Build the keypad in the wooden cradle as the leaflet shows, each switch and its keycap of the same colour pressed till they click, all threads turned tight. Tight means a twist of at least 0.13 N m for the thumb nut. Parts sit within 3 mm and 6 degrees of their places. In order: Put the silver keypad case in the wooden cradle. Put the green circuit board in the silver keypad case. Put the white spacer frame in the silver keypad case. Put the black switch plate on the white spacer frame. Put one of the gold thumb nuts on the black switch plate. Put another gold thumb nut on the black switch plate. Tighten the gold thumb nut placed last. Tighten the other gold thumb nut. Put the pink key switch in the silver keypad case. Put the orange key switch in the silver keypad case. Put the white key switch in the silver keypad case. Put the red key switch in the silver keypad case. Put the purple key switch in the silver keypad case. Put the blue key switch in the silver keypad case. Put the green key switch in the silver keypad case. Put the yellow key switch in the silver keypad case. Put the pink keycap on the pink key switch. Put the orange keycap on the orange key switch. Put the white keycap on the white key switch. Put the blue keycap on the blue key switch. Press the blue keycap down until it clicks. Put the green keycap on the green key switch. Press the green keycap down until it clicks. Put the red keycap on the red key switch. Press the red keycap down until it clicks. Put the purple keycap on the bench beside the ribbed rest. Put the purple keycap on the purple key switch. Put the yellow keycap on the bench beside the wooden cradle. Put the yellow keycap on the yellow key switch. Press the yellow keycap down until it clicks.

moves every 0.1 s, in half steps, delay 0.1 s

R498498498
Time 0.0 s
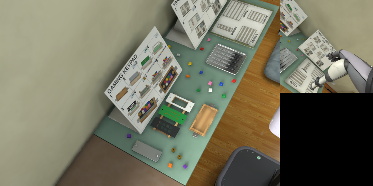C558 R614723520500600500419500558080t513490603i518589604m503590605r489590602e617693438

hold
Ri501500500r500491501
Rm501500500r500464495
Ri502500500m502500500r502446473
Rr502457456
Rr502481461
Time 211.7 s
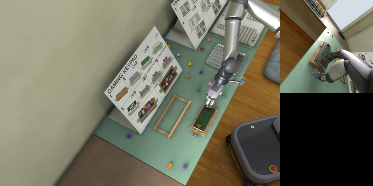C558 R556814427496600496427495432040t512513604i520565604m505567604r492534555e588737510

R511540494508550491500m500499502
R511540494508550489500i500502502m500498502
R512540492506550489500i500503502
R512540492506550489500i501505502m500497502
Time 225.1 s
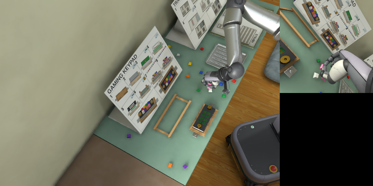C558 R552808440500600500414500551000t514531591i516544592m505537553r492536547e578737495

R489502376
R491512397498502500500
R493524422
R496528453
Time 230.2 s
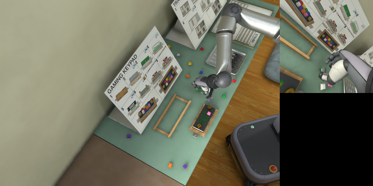C558 R539808445500600499430501572005t515526590i515553591m505537562r492534555e578738496

R462500615502514500500
R462500613502514500500
R466512604502514500500
R472526591500512500500
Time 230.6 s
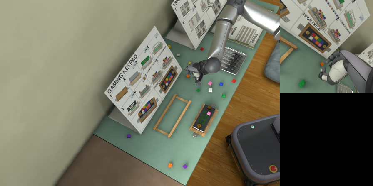C558 R534808463500600500436500577005t515526590i515553591m505537562r492534555e584739506

R481540562
R490548537
R496542513
R499532504
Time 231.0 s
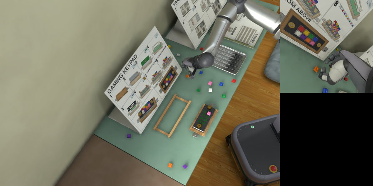C558 R530815474500600499439501579005t515526590i515553591m505537562r492534555e587742511

R500516498
hold
hold
hold
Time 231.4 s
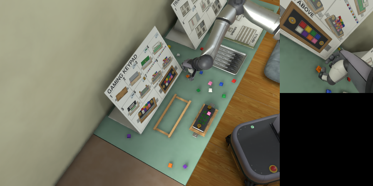C558 R530819474500600500439500579005t515526590i515553591m505537562r492534555e587744511

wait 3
R505506497
R505512495500502500500
R505518495e495512495
R503518496e496512497
R502514498e498510500
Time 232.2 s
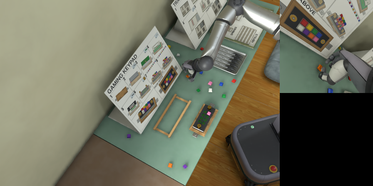C558 R530821474500600500440501580005t515526590i515553591m505537562r492534555e586745510

R502508498
R500502498
hold
hold
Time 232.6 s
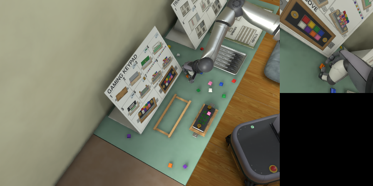C558 R530823474500600499440501580005t515526590i515553591m505537562r492534555e586746510

hold
Rt500504500i501496500
hold
Rt500504500i500496500
Rt500503500i500496500
Ri500496500
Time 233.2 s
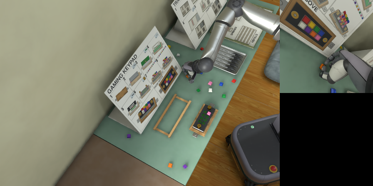C558 R530823474500600499440501580000t515530590i515548591m505537562r492534555e586746510

Rt500503500i501496500
Rt500503500i501496500
Rt499504500i500497500
Rt500500499i500499499
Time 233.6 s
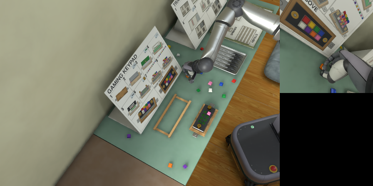C558 R530823474500600499440501580000t515533591i516545592m505537562r492534555e586746510

Rt500503497i500497497m500500499r500500499
Rt501505496i501495496m500500497r500500497
Rt501506497i501494497
Ri501495498m500500497
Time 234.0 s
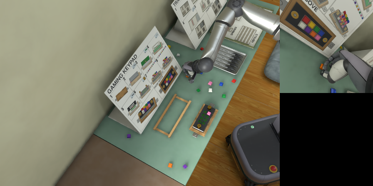C558 R530823474500600499440501580000t515534589i516543590m506537560r492534554e586746510

Rm500500497r500500498
Rt501504498i501497498m500500498
R502496498t500499499i499502500m500500501r500500501
R502490498t500494501i499508501m500500504r500500503
R502480498t500492501i499510501m500500505r500500504
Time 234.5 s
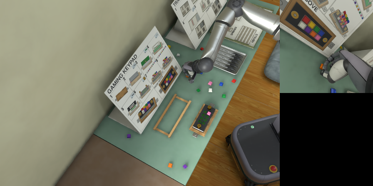C558 R530823474500600499440501580000t515534589i517543590m506537557r492534552e586746510

R500472498i499508501m500499503
R500464498m500500502
R502466498
R502474498
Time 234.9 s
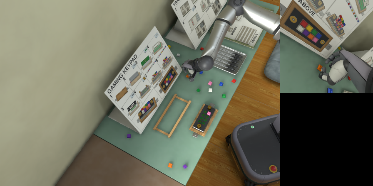C558 R530818474500600499440501580005t515526590i515553592m506536562r492534556e587744511

R502484498
hold
hold
hold
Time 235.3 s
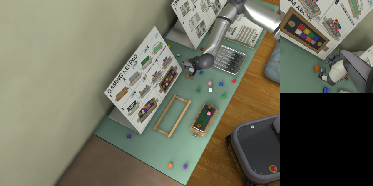C558 R531815473500600499440501580006t515526590i515553592m506537563r492534556e587743511

R500498500
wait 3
R502504498502494500500
R500510498502486500500
R500514498500480500500
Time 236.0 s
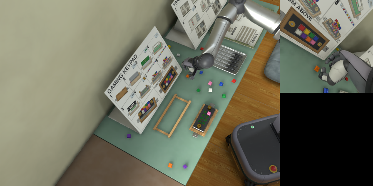C558 R530816474500600500437500578006t515526590i515553592m506537563r492534556e587743511

R500516500500480500500
R502514500500482502500
R502510498500488500500
R502504498500492500500
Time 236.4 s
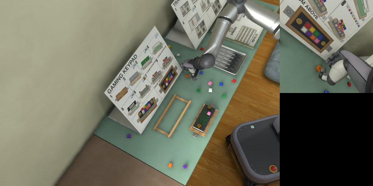C558 R530819474500600500429500571006t515526590i515553592m506537563r492534556e589744513

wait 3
R500498498
hold
hold
R502504498
R502512498
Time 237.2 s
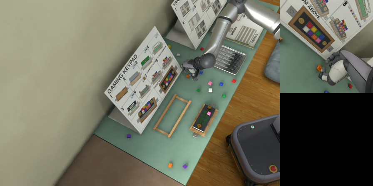C558 R530819474500600500428500570006t515526590i515553592m506537563r492534556e589744513

R502518498
R500518498
R500514498
R500508498
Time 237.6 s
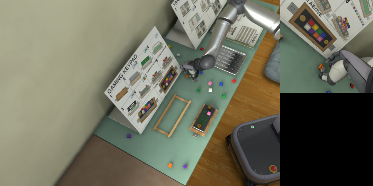C558 R530822474500600500428500570006t515526590i515553592m506537563r492534556e588745513

hold
hold
hold
Rt500505500i501496500
Rt500506500i501495500
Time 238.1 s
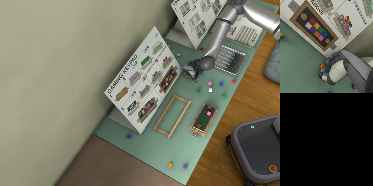C558 R530823474500600500428500570006t515526590i515553592m506537563r492534556e588745512

Ri500495500
Rt500503500i500495500
Rt500502500i500495500
Rt500502500i501495500
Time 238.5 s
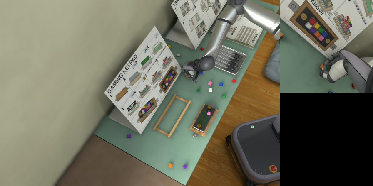C558 R530823474500600500428500570000t515532591i516546592m506537563r492534556e588745512

Rt500503500
Rt500500499i500498499
Rt500503497i500496497m500500498r500500499
Rt501505496i501494496m500500497r500500497
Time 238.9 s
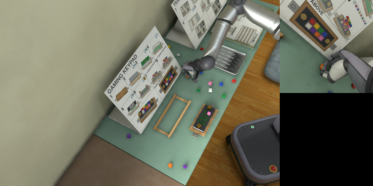C558 R530823474500600500428500570000t515532591i516544592m506537562r492534555e588745512

hold
Rt501507497m500500497
R502496498r500500498
R502482498m500500497r500500498
